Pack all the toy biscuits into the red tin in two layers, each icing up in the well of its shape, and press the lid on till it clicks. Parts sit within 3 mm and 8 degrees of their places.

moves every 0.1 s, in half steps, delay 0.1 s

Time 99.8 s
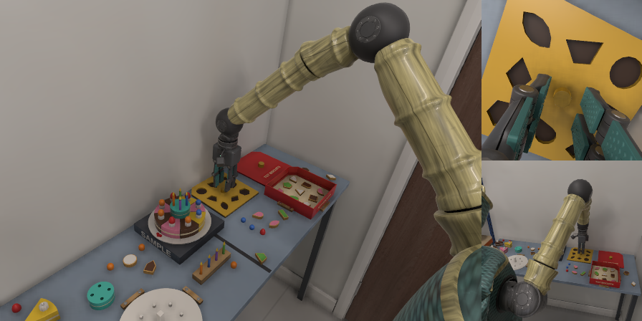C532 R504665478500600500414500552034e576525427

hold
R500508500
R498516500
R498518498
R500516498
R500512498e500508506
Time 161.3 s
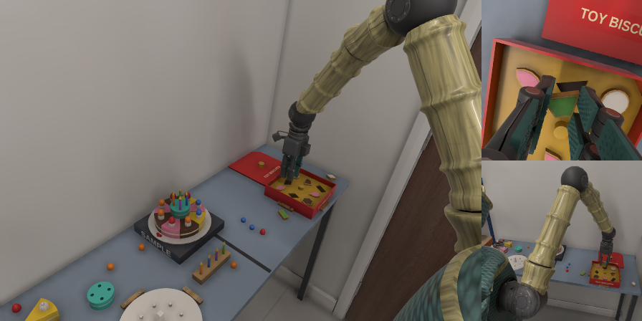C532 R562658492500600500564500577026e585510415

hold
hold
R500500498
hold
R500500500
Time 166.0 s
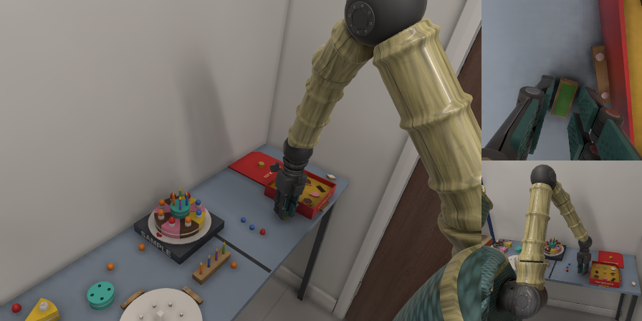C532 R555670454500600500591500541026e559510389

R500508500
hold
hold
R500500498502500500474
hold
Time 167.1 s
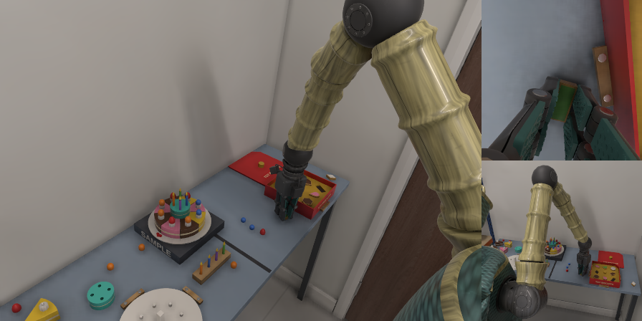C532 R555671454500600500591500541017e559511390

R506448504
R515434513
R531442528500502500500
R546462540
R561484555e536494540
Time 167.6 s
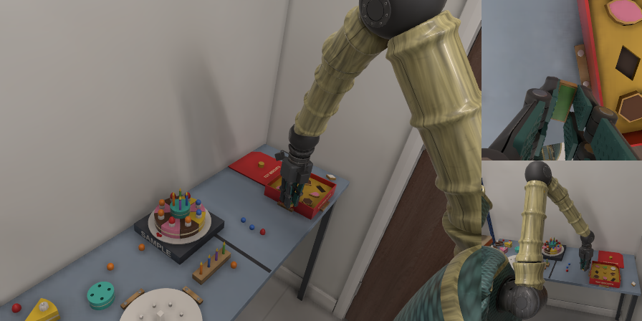C532 R559658457500600501591500541017e562505383

R573496568500502498500e541500560
R579500572e543506566
R580500574500502500500e541508564
R579500568500502500500e539510560
R571502564e537510554
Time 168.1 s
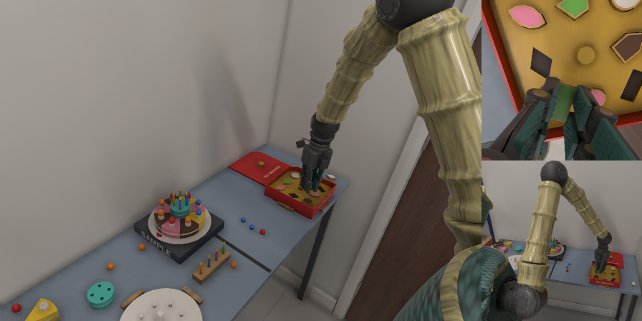C532 R578656474500600500592500539017e574505398

R559510553502502498500e530514548
R544516538502502498500
R527516523
R513514511
R506508502
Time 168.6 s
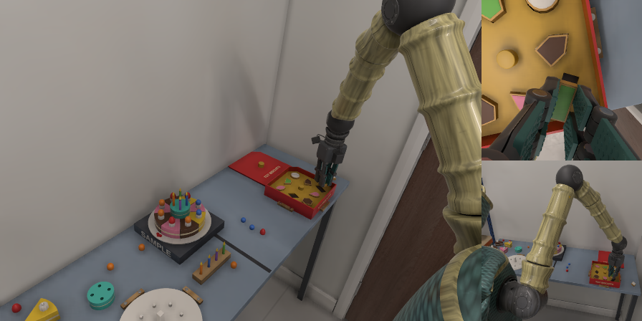C532 R593659487500600500593500538017e582509410

hold
R496498498
hold
hold
R500500500
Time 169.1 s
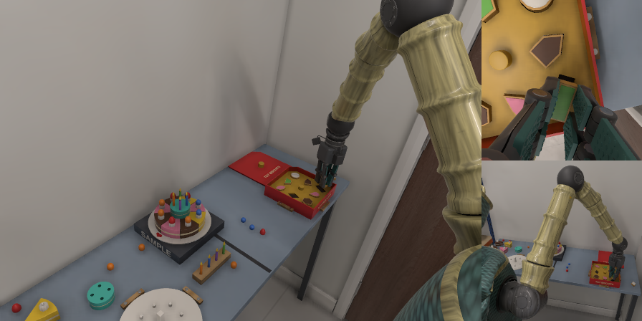C532 R593660488501600500593499538017e582509411

R500506500
R500514498
R498520498
R498520500
R500516500
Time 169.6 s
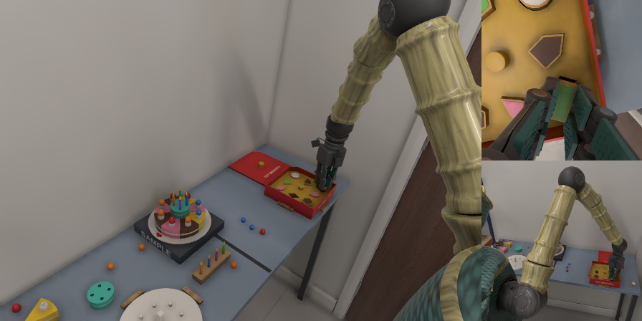C532 R593663487501600500593499538017e581511413

R500512500
R500508498
R500504498
R500504500
R498502500
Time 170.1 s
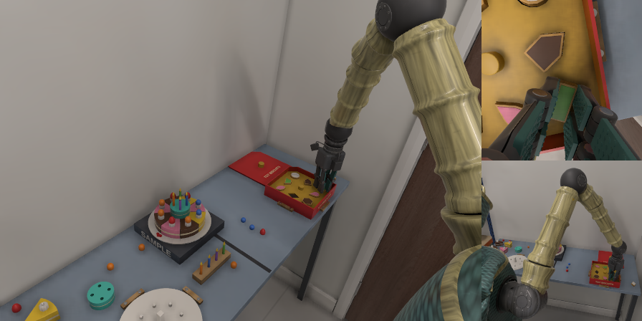C532 R593666487501600500593499538017e581512415

hold
hold
hold
R500500500500500500510
R500500498500500500505
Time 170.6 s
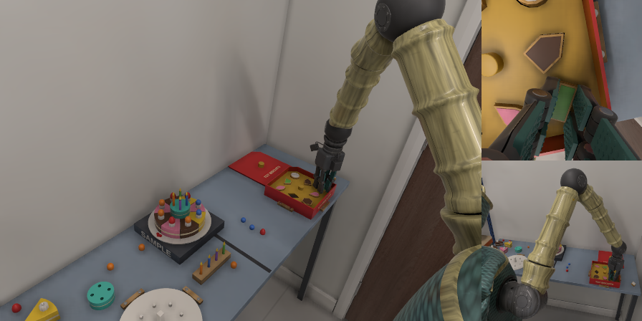C532 R593666488501600500593499538017e581512415

hold
hold
hold
hold
hold
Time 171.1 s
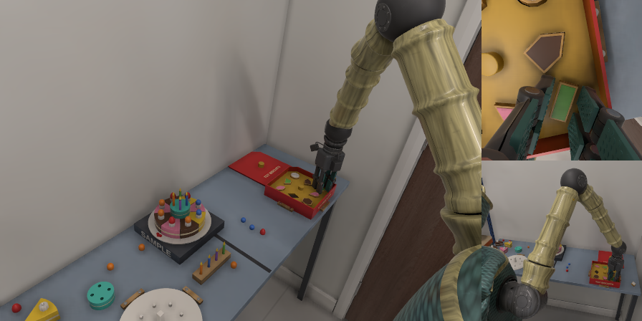C532 R593666487500600500593499538023e581512415

hold
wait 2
R498484500
R500470500
R500454500
R504446504500496500500
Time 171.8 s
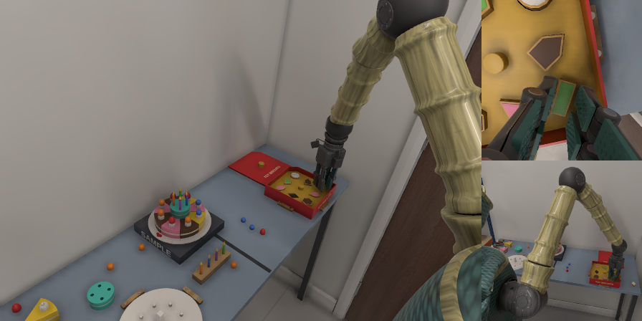C532 R593662487500600500593499538022e581511413

R511458517500486502500e528480491
R521482531500474502514e543492520
R533500554500464500500e552506543
R541508568500460498500e559516555
R545520572500458500500e563526565
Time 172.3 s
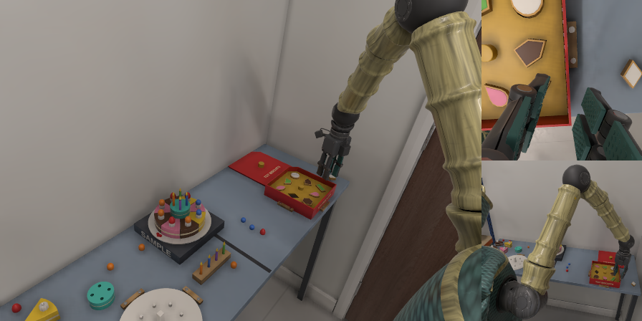C532 R598656496500600500582500557036e589508414

R546530574500456500500e565534571
R539538564500460500500
R530540548502466500500
R517530527502478500500
R507516512502488500500
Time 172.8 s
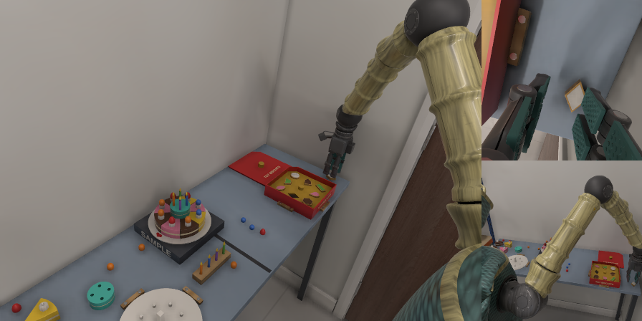C532 R609665513500600500557500582036e605516432

R504506504
hold
hold
R498498498
hold
hold
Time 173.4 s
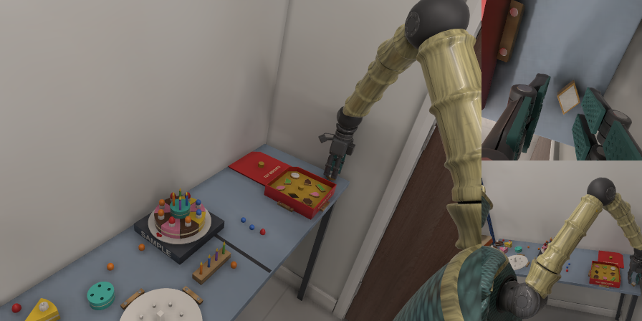C532 R610666514500600500554500584036e607518434

R502504504
R504508508
R506510508500502500500
R504512504
R502514500
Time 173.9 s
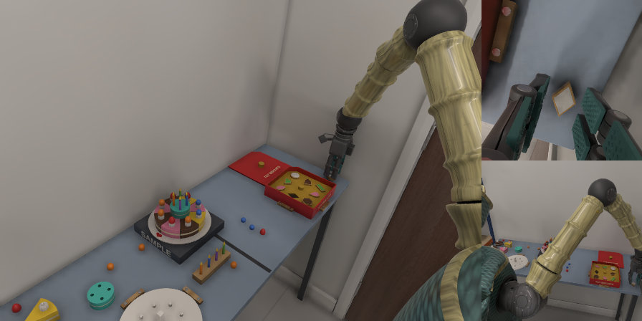C532 R610668516500600500555500584036e607520435

R500514500
R500512500
R500508500
hold
hold
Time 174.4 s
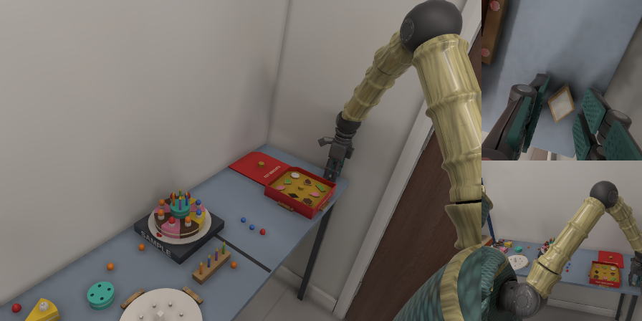C532 R611671516500600500555500583036e607522438

R498498498500500500464
hold
hold
hold
hold
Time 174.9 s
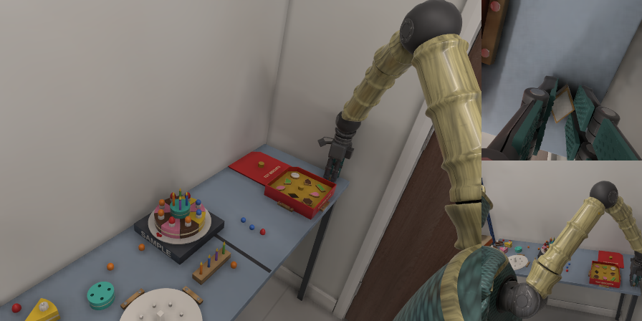C532 R610671516500600500555500583020e607522437

hold
R494486494
R485468485
R471446473500498498500
R458432460500496498500
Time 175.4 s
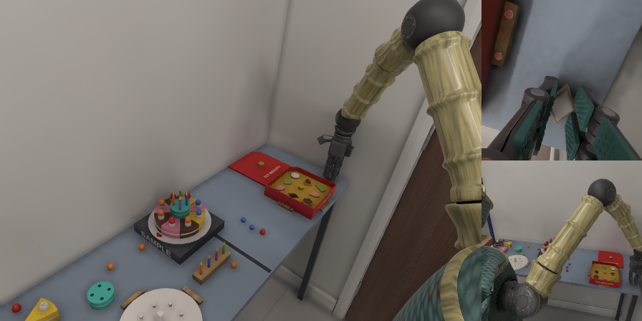C532 R608667514500600500555500584020e606520435

R443442445500494500500e473452439
R431462435e471462443
R423482428498496500500e461470446
R420496426498494500500
R416500424
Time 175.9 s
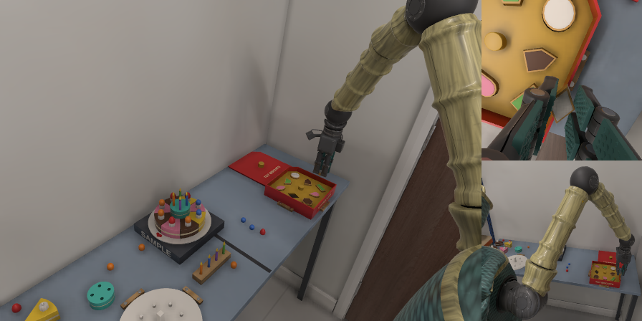C532 R591656498500600501551499586020e597508419

R418500424500496500500
R423498430500494500500
R433500439e472490463
R446508451498496502500e481496477
R460516462498496502500e483502489
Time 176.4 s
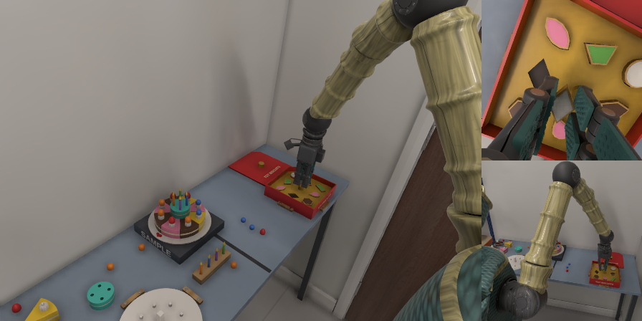C532 R570657479501600501547499588020e584504406

R473518477
R487514489
R496508496
hold
hold
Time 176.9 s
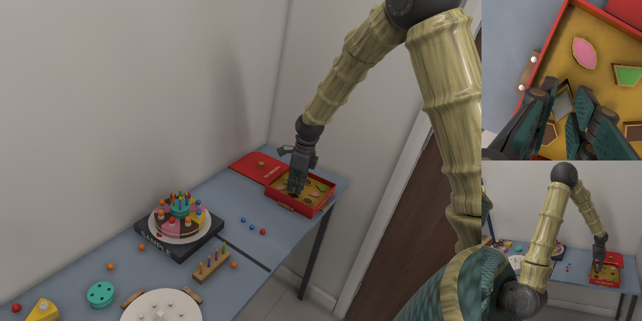C532 R565660475500600500546500589020e580505405

hold
R502510500500498500500
R502520500
R500522500
R498518500
R500512500
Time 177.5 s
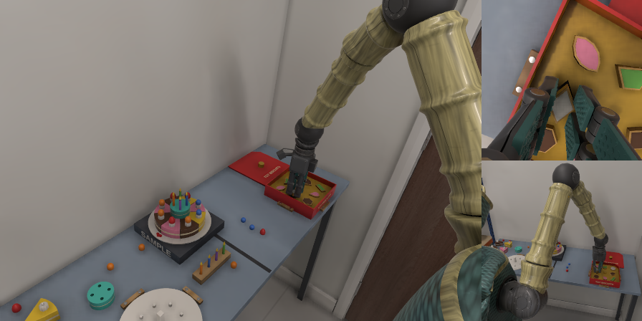C532 R566664475500600500545500589020e580507407

R500508500
R500506498
R500506498
hold
hold
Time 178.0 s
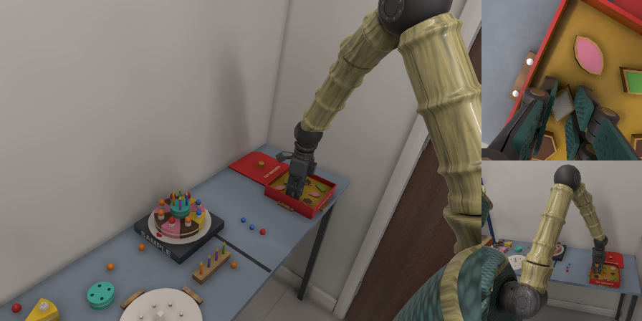C532 R566666475500600500545500589020e579508409

R500502500500500500510
hold
hold
hold
hold
hold
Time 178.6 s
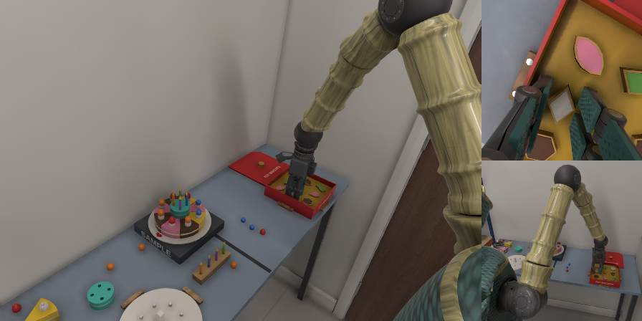C532 R566666475500600500545500589030e580509409

R500486500
R500472500
R498460500
R496456504
R489470517
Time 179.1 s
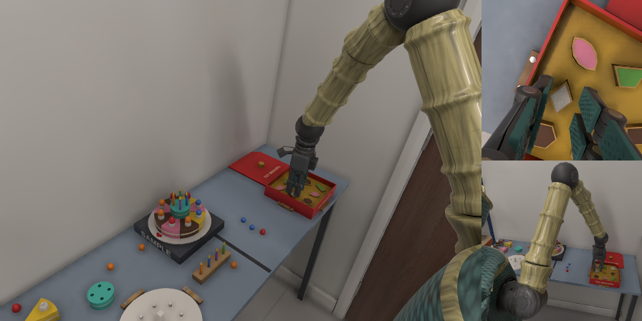C532 R565660475500600501545500589030e580506405

R482490533500502500509
R473500555500504498500e483524525
R465502570e478534535
R456500584500502500500
R451500592500504502500
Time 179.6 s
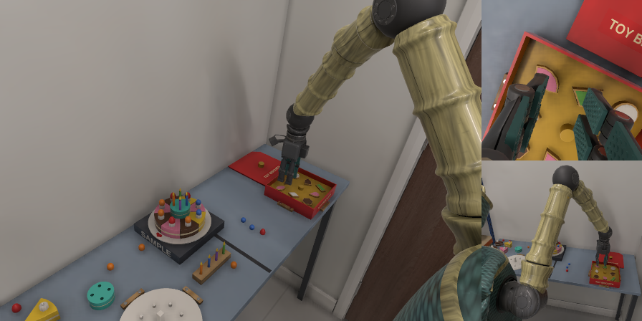C532 R558658488501600500547499588039e577509408

R447500598
R447502598502504500500
R451504592502504500500
R456508580
R465518564502502502500
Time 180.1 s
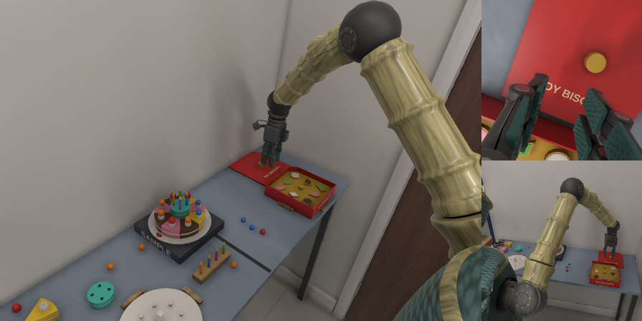C532 R545658514501600500550500587039e569525421

R474528549502504502500e492546538
R485526527e497532526
R493516514e497518514
R496506504502500500500e500506506
Re500500502
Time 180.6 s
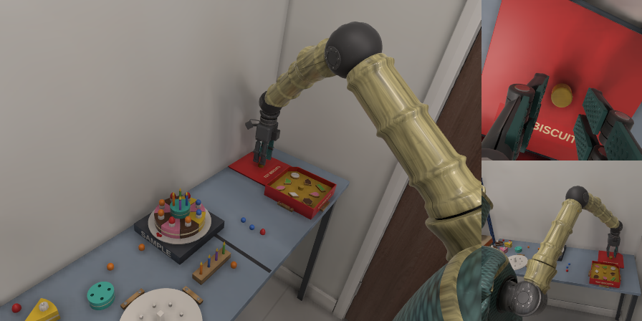C532 R540664524500600500551500586039e566536429

hold
hold
R502510500
R502520500
R500526500
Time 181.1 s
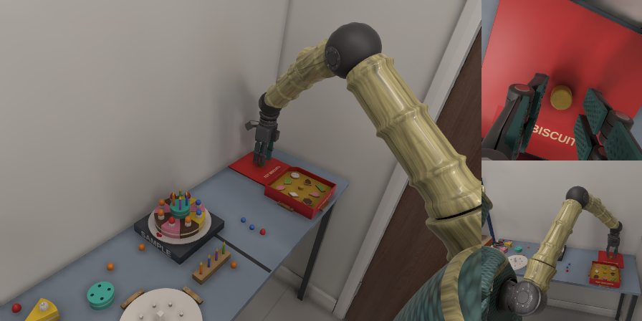C532 R540665524500600501551499586039e566536430

R500524500
R500518498
R498510498
hold
hold
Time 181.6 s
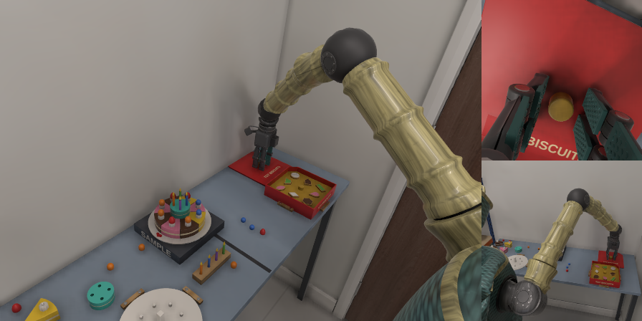C532 R540670524500600501551499586039e565539431

R500498500500500500461
hold
hold
R500500498
hold
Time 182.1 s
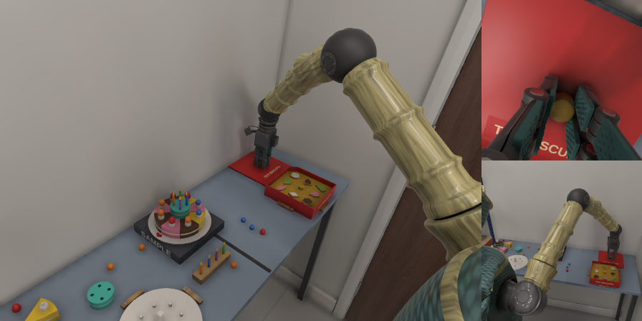C532 R540670524500600500551499586021e565539431

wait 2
R500486500
R500470500
R500446498
R500432498
R502442496
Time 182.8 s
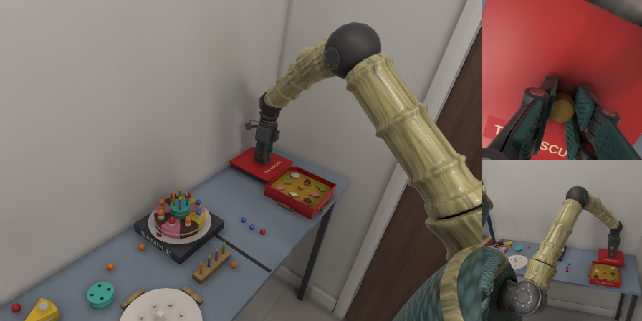C532 R540662524500600501551499586021e566536429

R504464492
R517486481
R532494466
R549496444
R564496429
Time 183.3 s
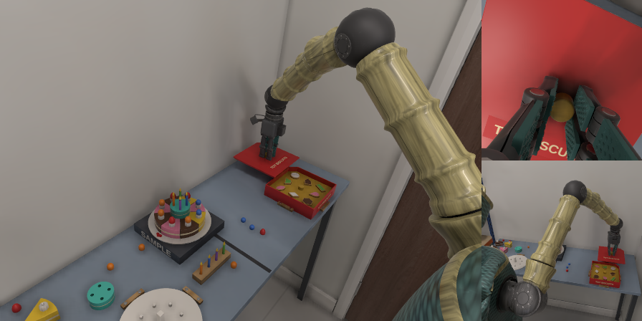C532 R545656518500600501551499586021e568528424

R572496421e540442466
R574496420
R574498418
R570498421
R559498433
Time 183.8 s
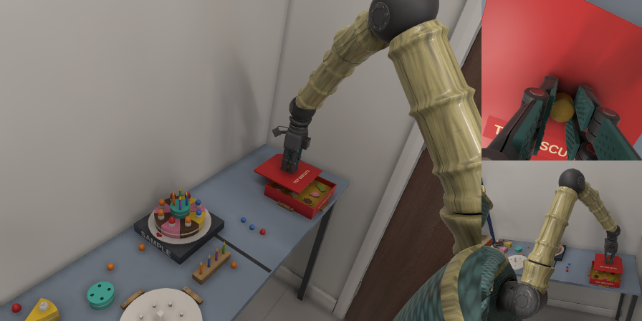C532 R565656497500600501551499586020e578513415

R547498448
R530500467
R513500485
R504498494
hold
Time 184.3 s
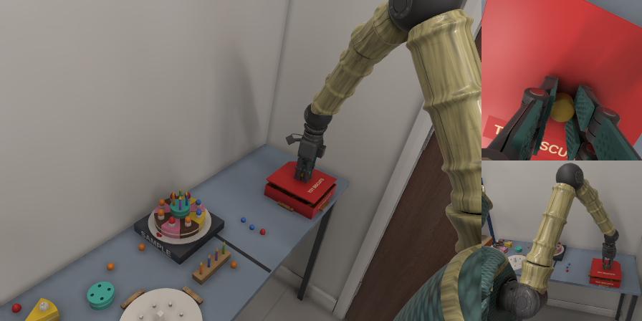C532 R573656487500600501551500586020e584506409

hold
hold
R500504498504500500500
R500510496508500502500
R500510496508500502500
R500508496e506500502
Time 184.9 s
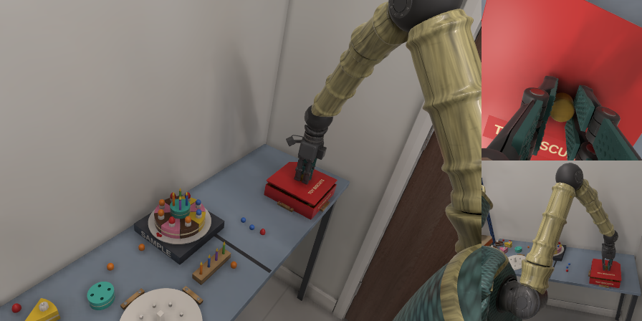C532 R574657487500600503551497586020e584506409

R500506492e504500500
R500502490e502498498
R500502492498500500500e500502502
R500506496496500500500e498506508
R500508500494500498500e497508512
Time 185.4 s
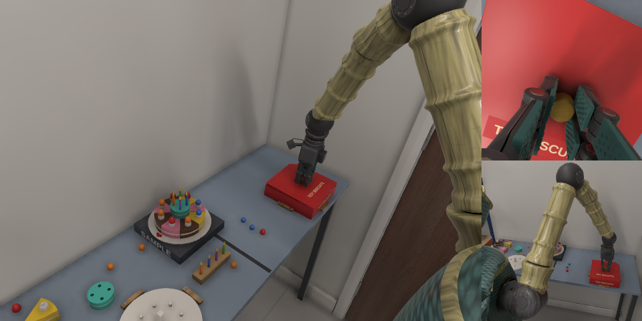C532 R574659485499600504551497586020e585506409

R500506502494500498500e500508510
Re500506506
R500502500
hold
hold
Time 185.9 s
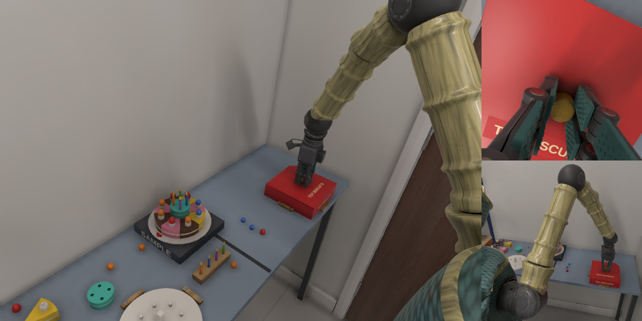C532 R574660485500600501551499586020e585508411

R498506500
R498510500
R498514500
R500516500
R500516500
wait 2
R500508500
R500502500
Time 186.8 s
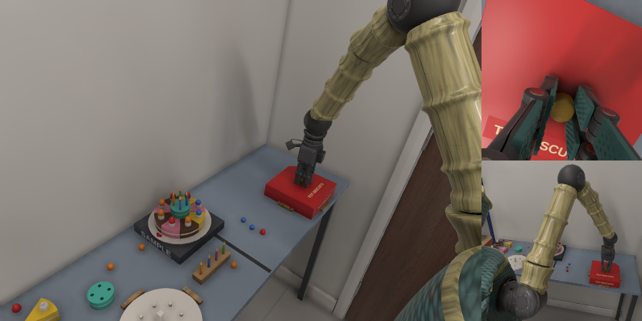C532 R574660485500600501551499586020e584508411

R500496500
R500490500
R500486500
hold
hold
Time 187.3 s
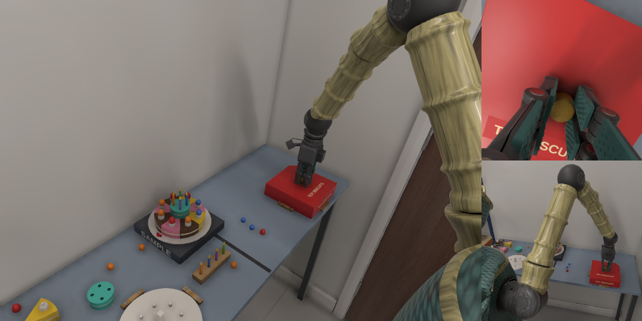C532 R574659486500600500551500586020e584507410

hold
R500500500
R498504498
R498504498
R500502498500500500524
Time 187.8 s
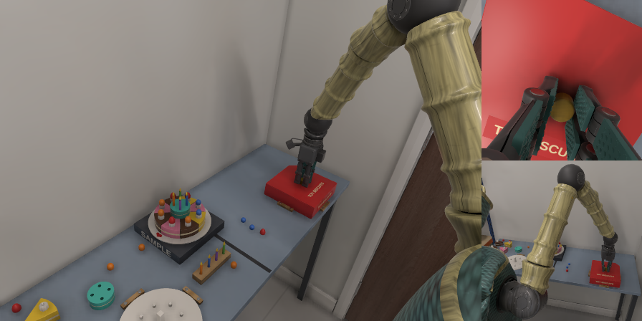C532 R574660486500600501551499586020e584508411

hold
R500500500
hold
R500498500
R500488498
